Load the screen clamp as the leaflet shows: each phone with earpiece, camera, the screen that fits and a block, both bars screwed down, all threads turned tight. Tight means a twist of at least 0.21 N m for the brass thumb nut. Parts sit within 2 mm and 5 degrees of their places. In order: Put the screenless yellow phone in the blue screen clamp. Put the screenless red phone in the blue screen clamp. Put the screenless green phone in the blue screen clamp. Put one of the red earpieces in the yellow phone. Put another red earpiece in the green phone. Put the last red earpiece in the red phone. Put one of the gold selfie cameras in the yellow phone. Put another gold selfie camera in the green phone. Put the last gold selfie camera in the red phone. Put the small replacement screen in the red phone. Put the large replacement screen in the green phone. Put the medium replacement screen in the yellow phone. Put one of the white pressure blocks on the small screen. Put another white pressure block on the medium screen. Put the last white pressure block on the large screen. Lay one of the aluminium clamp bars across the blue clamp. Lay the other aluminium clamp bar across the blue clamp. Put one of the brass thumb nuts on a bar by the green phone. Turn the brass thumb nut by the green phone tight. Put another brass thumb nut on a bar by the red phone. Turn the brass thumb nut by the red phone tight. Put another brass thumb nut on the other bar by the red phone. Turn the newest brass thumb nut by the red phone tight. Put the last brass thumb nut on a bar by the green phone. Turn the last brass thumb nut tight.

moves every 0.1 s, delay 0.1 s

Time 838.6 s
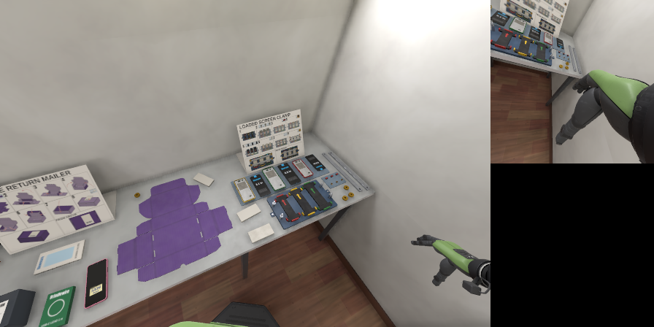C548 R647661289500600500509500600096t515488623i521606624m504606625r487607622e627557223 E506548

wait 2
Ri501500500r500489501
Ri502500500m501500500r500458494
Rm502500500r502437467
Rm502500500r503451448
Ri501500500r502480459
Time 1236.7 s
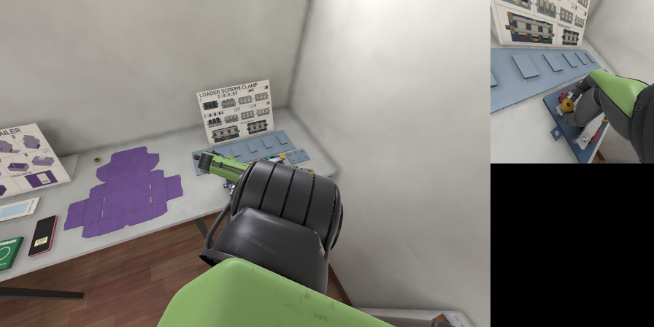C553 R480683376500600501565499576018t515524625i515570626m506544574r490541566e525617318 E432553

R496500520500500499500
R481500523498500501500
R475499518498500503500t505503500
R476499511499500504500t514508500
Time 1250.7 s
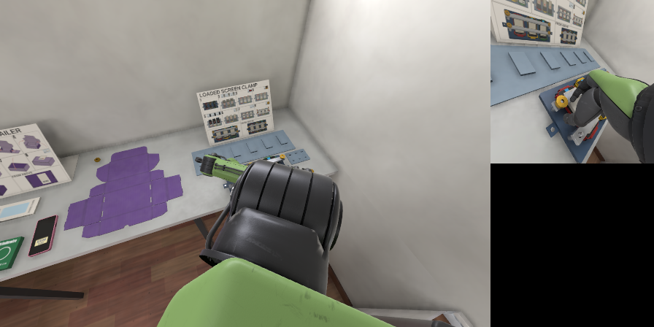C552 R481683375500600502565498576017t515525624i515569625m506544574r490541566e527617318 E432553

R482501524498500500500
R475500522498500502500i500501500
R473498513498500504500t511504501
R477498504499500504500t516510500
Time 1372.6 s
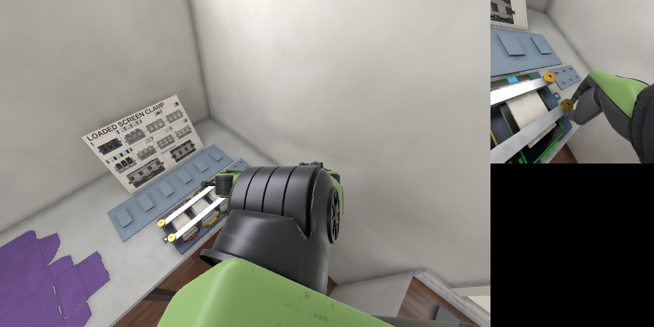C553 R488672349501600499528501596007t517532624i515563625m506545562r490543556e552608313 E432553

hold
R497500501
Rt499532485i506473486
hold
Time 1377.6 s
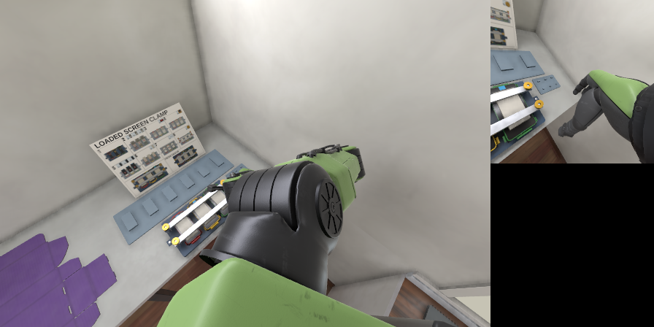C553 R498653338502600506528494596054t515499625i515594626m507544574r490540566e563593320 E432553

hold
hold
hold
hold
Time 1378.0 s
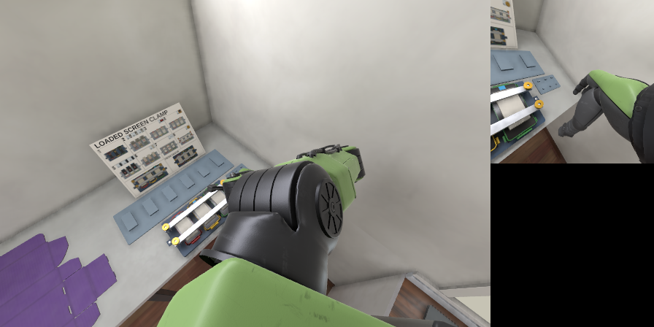C553 R498653338502600506528494596054t515499625i515594626m507544574r490540566e563593320 E432553

hold
hold
hold
hold
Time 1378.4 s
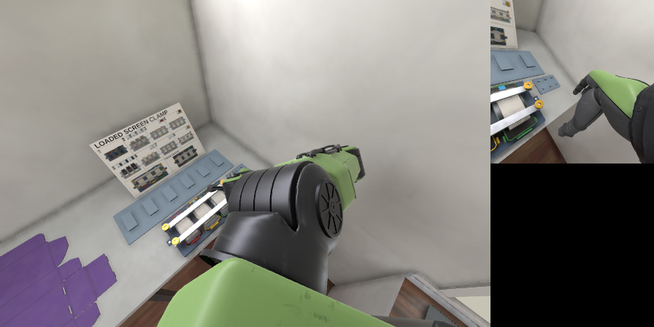C553 R498653338502600506528494596054t515499625i515594626m507544574r490540566e563593320 E432553

done
